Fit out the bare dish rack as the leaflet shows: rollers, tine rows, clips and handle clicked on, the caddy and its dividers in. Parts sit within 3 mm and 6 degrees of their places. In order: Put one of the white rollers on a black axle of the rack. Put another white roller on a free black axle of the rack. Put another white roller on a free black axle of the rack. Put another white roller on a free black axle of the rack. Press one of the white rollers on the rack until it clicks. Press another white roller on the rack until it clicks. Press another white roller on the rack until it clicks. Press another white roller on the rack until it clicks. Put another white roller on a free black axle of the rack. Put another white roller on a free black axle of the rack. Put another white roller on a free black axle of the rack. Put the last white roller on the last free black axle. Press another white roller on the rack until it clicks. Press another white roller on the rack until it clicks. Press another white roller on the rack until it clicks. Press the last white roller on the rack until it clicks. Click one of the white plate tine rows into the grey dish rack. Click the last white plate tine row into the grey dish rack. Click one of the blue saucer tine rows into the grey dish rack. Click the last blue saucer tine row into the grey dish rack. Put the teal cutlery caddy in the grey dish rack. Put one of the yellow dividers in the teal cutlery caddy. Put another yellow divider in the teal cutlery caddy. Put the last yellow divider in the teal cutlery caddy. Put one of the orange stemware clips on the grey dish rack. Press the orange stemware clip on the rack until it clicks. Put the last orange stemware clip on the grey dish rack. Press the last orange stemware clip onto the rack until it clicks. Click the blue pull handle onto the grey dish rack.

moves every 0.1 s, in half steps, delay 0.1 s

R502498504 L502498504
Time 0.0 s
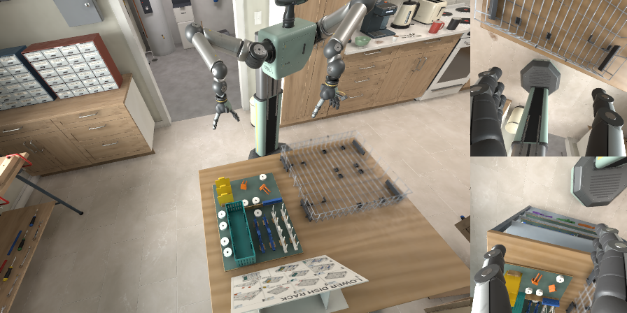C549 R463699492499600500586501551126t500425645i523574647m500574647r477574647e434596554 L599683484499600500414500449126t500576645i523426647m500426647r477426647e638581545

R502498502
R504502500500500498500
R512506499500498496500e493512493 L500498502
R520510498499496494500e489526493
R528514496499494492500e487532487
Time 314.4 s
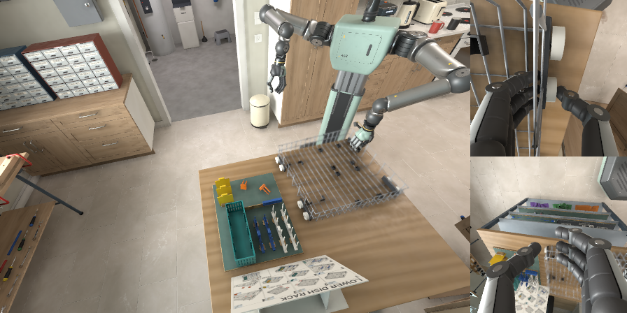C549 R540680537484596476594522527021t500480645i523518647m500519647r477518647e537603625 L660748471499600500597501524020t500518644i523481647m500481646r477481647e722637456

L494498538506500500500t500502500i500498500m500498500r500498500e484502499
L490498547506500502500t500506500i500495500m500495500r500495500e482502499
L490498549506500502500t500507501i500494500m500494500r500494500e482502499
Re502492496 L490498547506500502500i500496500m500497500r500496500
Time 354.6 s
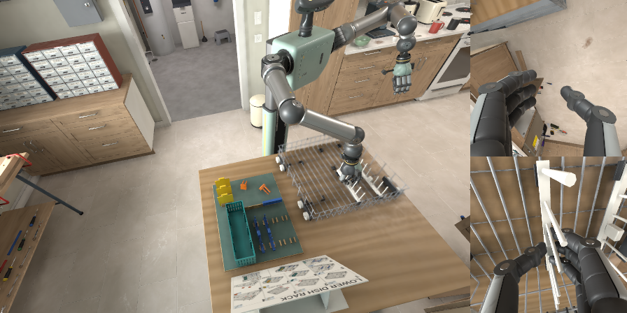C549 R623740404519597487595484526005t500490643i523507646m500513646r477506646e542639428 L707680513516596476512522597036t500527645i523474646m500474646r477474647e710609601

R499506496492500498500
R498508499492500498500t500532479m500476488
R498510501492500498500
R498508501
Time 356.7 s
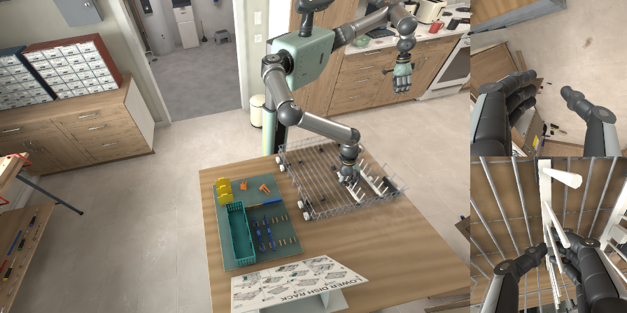C549 R623743403522596480595484527005t500491643i523507646m500514646r477507646e540641428 L707680513516596476512522597036t500527645i523474646m500474646r477474647e710609601

R500494500t500526484i500485492m500483493r500485493
R500498500t500510496i500495498m500494498r500495498
Rt500499500i500501500m500501500r500501500
R498500499
R498500499m500501500
R498496501t500500499i500501500r500500499
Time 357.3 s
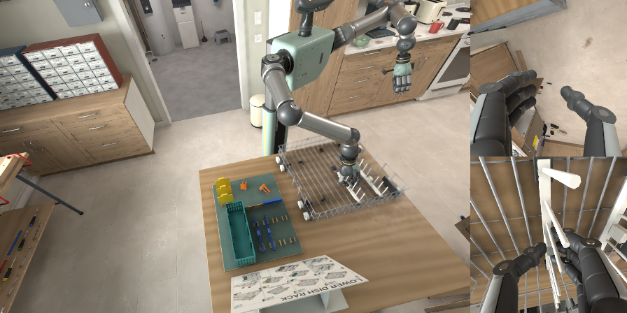C549 R623743403522595480595484527009t500489644i523509647m500516646r477509646e540641428 L707680513516596476512522597036t500527645i523474646m500474646r477474647e710609601

R498482501t500498500i500503500m500503500r500502500
R498462501t500493500i500509499m500506500r500509500
R498442501t500489501i500511500m500507500r500512500e499464498
R497430503t500491501i500508500m500504500r500509500
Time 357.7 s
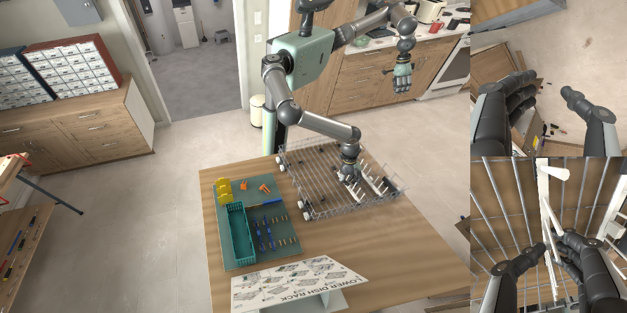C549 R623737403522595480595484527017t500485644i523514646m500519646r477514646e539637428 L707680513516596476512522597036t500527645i523474646m500474646r477474647e710609601

R495420503t500496501m500501500r500504500
R497416503m500499500
R498426501m500498500
R498442501
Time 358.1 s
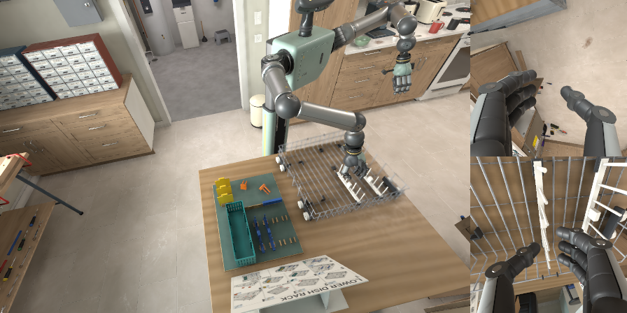C549 R623720403522595480595483527025t500479645i523520647m500522647r477520646e536628428 L707680513516596476512522597036t500527645i523474646m500474646r477474647e710609601

R498466501
hold
hold
hold
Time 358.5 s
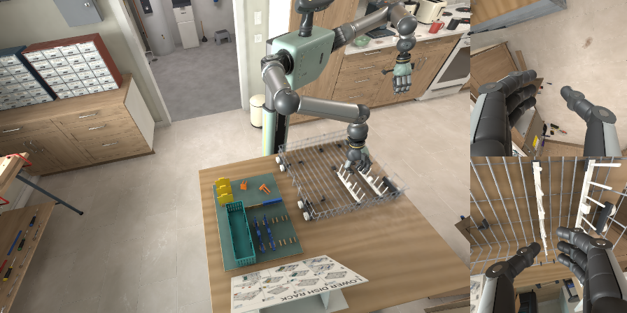C549 R623714403522596480595484527024t500479645i523520647m500520646r477520646e536627428 L707680513516596476512522597036t500527645i523474646m500474646r477474647e710609601

hold
hold
hold
R496498499
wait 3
R472500488499502502500
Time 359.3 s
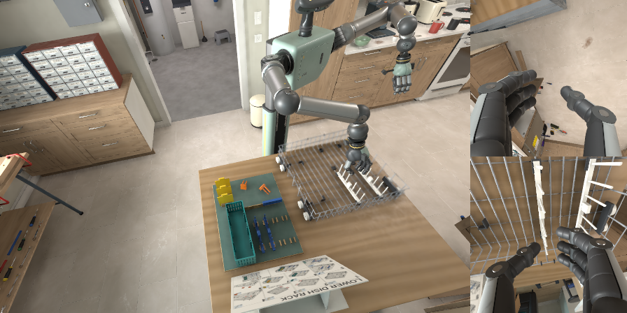C549 R623714403522596480595484527024t500479645i523520647m500520646r477520646e536627428 L707680513516596476512522597036t500527645i523474646m500474646r477474647e710609601

R445500475498502506500
R421500462498502506500e454494500
R405500451500502508500e448488502
R398500447500502508500
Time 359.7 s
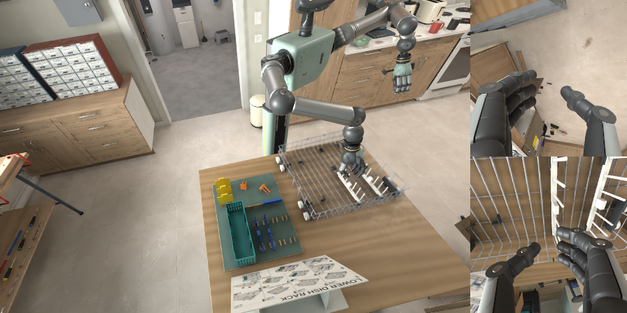C549 R610714396518596479596488526024t500479645i523520647m500520646r477520646e526625428 L707680513516596476512522597036t500527645i523474646m500474646r477474647e710609601

R398500447498502508500
R398500447497502510500
R394500446497502510500
R396500447497502510500
